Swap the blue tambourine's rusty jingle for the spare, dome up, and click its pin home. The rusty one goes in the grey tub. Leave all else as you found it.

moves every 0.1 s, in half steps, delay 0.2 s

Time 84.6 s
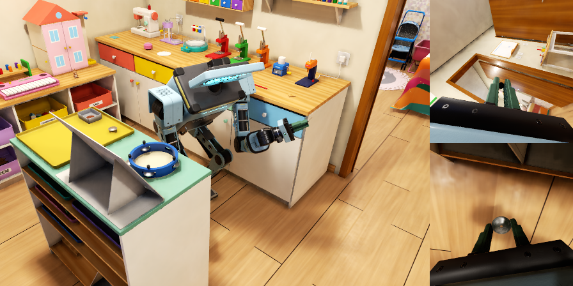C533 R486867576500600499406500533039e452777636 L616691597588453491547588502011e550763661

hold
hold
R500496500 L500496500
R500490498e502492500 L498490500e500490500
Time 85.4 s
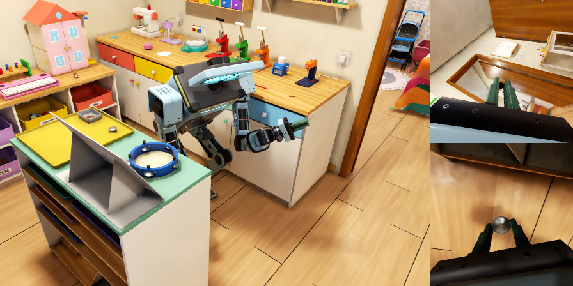C533 R486865576500600499406500533039e452774636 L616688597588453491547588502011e551760661

R500460500e500456498 L500460502e500452506
R500454500e500454500 L500454502498500500500e500450504
R500448500e500454502 L500448500e500446502
R502450500e500454502 L500450500e500448502
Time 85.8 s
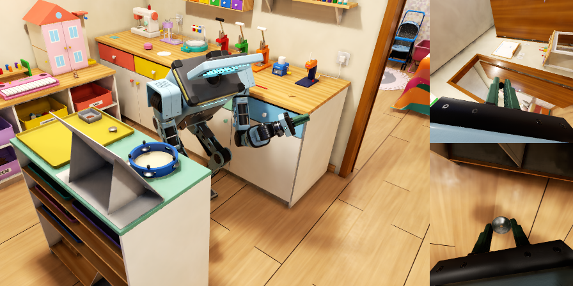C533 R486856575500600499406500533039e453765636 L616680597588453491547588502011e551750662

R502458498e500454498 L500456500e500450506
R500464500e502454496 L500464500e500454508
R500462498e500454498 L500464500e500454508
R502460500e500456498 L500460500e500454506
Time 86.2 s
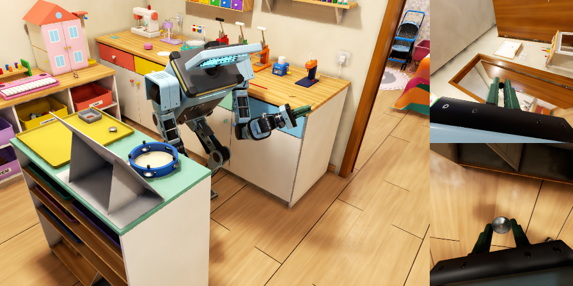C533 R486846575500600499406500533039e453755636 L616669597588453491547588501011e551739663

R500458500e498456500 L500460500e500454504
R500460500e500456498 L500462500e500454506
R500462500e500456498 L500460500e500454504
R500462498e500458498 L500460500e500456504
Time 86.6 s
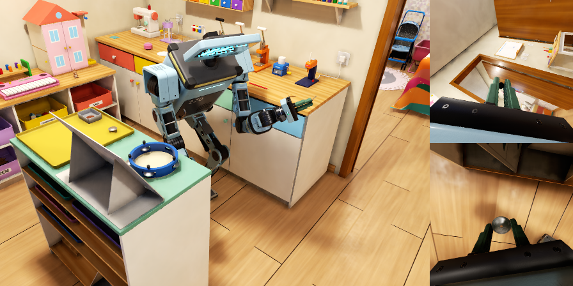C533 R487838575500600499406500533039e453748635 L616662597588453491547588502011e551731663

R500464500e500458500 L500462500e502456504
R500460500e500458502 L500460500e502456504
R500458500e498460502 L500460500e500456502
R500460500e498460500 L502462500e500458502
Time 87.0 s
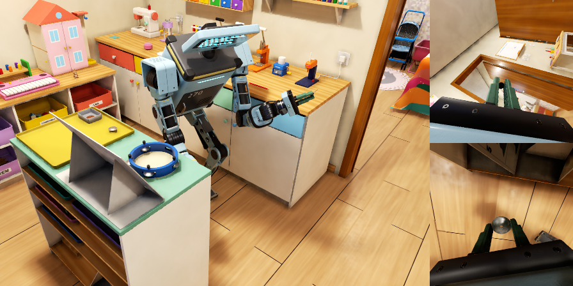C533 R487829575500600499406500533039e453736635 L616652597588453491547588501011e551719664

R500462500e500460500 L502462498e500458502
R500464500e500460500 L500462500e500458502
R500462500e500460500 L500462500e500458502
R500460500e500460500 L500462500e502458502
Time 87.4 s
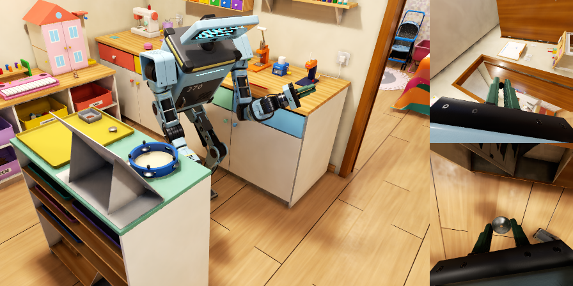C533 R487820575500600499406500533039e453727635 L616643597588453491547588501011e551709665

R500462500e500460500 L500462500e502458502
R500458500e498460502 L500456500e502456500
R500458500e498460502 L500456500e502456500
R500460498e500460500 L500460500e500458502
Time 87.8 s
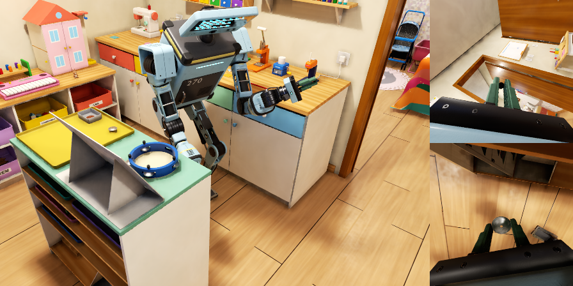C533 R487811575500600499406500533039e453719635 L616635597588453491547588501011e552700665

R500462498e500460500 L500462500e500458502
R502460498e500460500 L500460500e502458502
R502458500e500460502 L500458500e502456500
R502458500e500458502 L500458500e500456502
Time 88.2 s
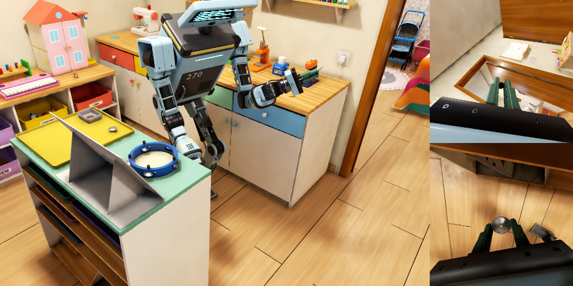C533 R487803575500600499406500533039e453710634 L616626597588453491547588501011e552691665

R500462500e500458500 L500462500e500456504
R500462498e500458498 L500460500e502456504
R500458498498500498500e498458500 L500456500e502454502
R502456498e498454500 L500456500e500452504
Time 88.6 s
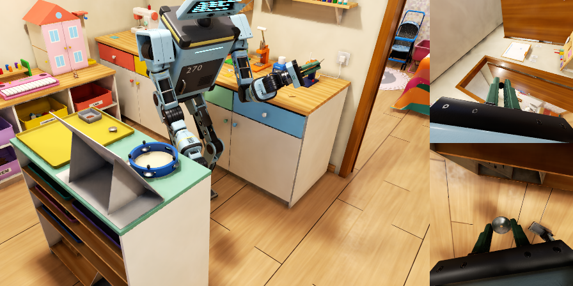C533 R487794575500600499406500533039e453701634 L616617597588453491547588502011e552681666

R502458498e500450494 L500458502498500498500e500450506
R502458498e502448492 L500458500e500448506
R500456500e502448494 L500456500500500500500e502446506
R500458500e502446492 L498456500e500444508
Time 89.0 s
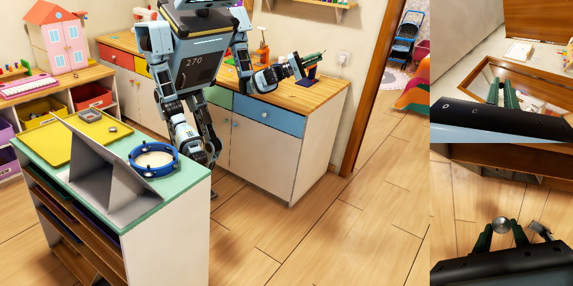C533 R487784574501600498406501533039e453691634 L616607597587452492548588501011e552670667

R500460500e500444488 L500460500e500444508
R500458500e500444490 L500458500e500442508
R500458502e500442488 L500460500e500442510
R498466502e502438482 L500466500e500440512
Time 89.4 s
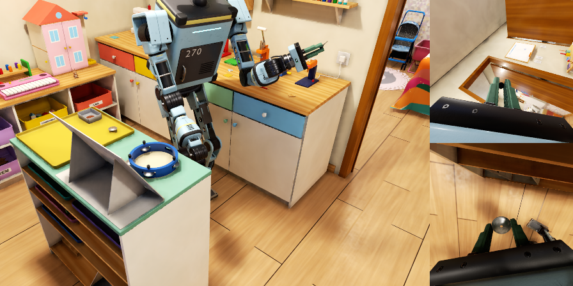C533 R487775574501600498406501533039e453679632 L616598597587452492548588501011e552658669

R496474502e504432470 L502476500e498442514
R496480504502498502500e504436468 L502484498502500502500e498450514
R496484504e502454476 L502490498e500464510
R494496508e500478490 L502500498502500502500e500482506
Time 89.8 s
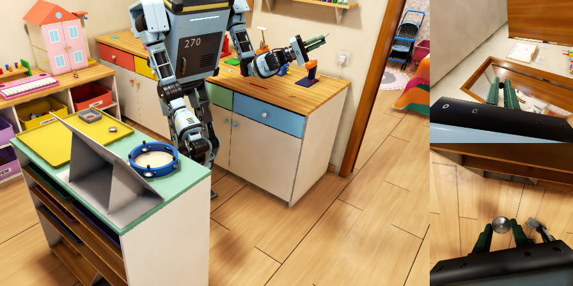C533 R487768574501600498406501533039e454664626 L616591597587452492548588501011e552645671

R496500504 L500502498
R500500500500502500500 L500500500500500500500
hold
R504496496500500500500
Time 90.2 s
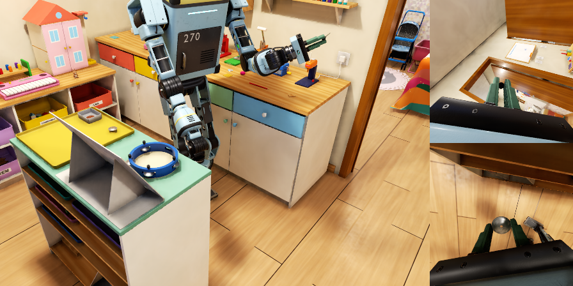C533 R485768576500600499405500533039e454662625 L617592596588453491547588502011e552643672

R504496498
R504494496
R508484494498496500500
R514468494496490498500
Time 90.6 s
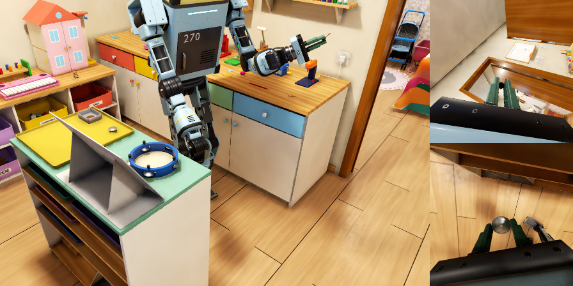C533 R486767576500600500406500533039e454661624 L617592596588453491547588502011e552643672

R524444490492482498500
R534424486490476498500
R538412484490472500500
R540408484490470500500
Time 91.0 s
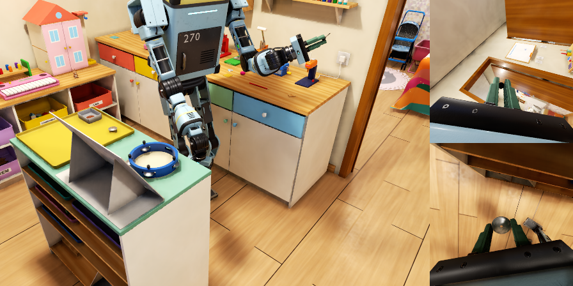C533 R490758574501600496403502523039e453666634 L616591596588453491547588502011e552643672

R542406482488468498500
R542404484488468498500
R542402486488470498500
R540404490488470498500
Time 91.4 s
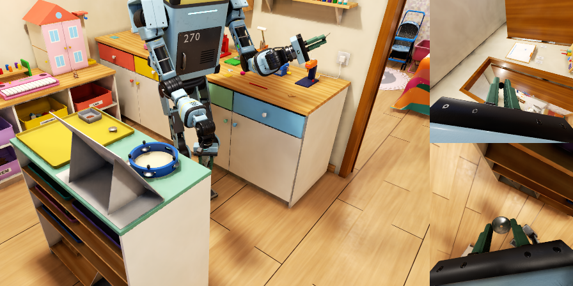C533 R498739571504599488400504500039e453667640 L617591596588453491547588502011e552643672

R536404496490470498500
R534404500490470500500
R536402504490470500500
R534404506490472498500
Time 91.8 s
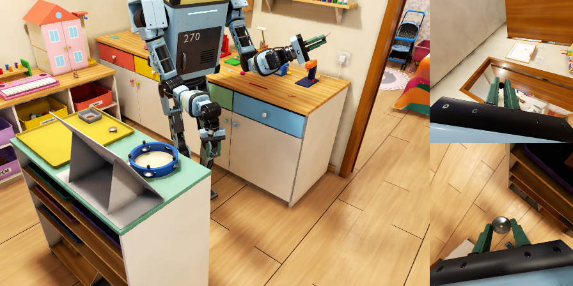C533 R506717570509598481403504477039e454667641 L617591596588453491547588502011e552643672

R534404506490472498500
R534404506490472498500e508492480
R532406506490472498500
R528416506490474498500
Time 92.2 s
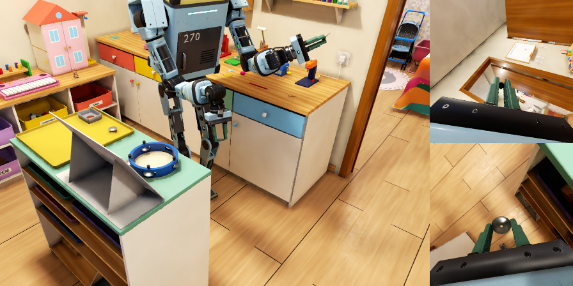C533 R514696571515596476410503456039e457665639 L617591597588453491547588502011e552643672

R522436506492482500500
R514460504496488500500
R508480502
hold
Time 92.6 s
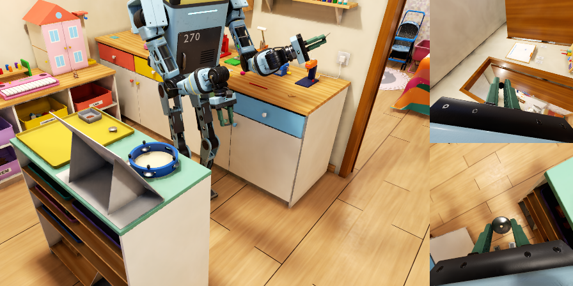C533 R520680573520594472419500442039e459663635 L617591597588453491547588502011e552643672

hold
hold
B502500497
B506501488
B512502476
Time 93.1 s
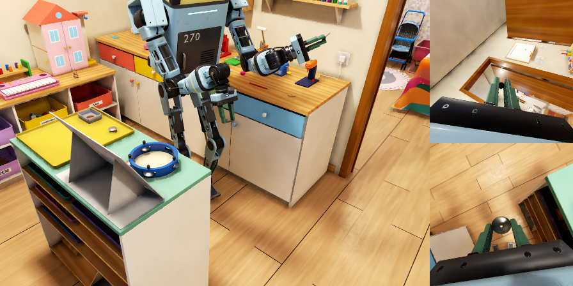C533 R520679573520594473420500441039e459663635 L616591596588453491547588502011e552643672

B519503464
B525504453
R502500496 B530504443
B534504436
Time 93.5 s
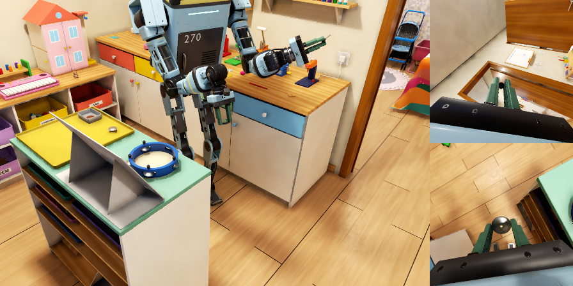C533 R514678565518594471415500448039e458663631 L612591580587453483547588498011e555643658

B537504430
B539504426
B540504424
B540504425
